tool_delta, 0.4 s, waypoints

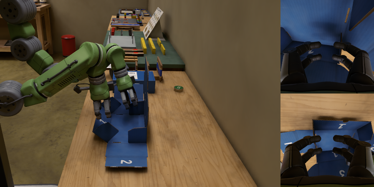R -120 486 864, 12 97 20, -12 -18 98, 28, tips 18 -22 131, 18 22 131, -18 22 131, -18 -22 131. L -11 536 1017, 36 92 -17, 1 17 98, 28, tips 19 22 131, 18 -22 131, -18 -22 131, -18 21 130. Base. Camera 603, 2 42 91, 100 -4 0

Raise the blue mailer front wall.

R500500500501499505501t500500500i500500500m500500500r500500500 L500501506501501500501t499501500i500500500m500500500r500503502 B500500500
